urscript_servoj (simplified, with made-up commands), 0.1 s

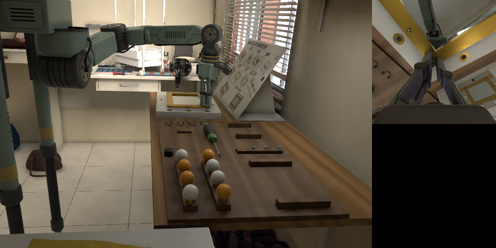R joints -82 99 84 100 80 95 15, 659 263 55, 0 0 -100, 55 83 0, 7. Torso joints 590. Base. Camera 493 -881 366, 7 94 -33, 100 -6 5
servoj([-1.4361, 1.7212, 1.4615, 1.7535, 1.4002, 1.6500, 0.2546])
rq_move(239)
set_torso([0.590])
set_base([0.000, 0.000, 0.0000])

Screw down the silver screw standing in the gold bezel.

servoj([-1.4292, 1.6910, 1.4401, 1.7498, 1.4261, 1.6776, 0.7728])
rq_move(254)
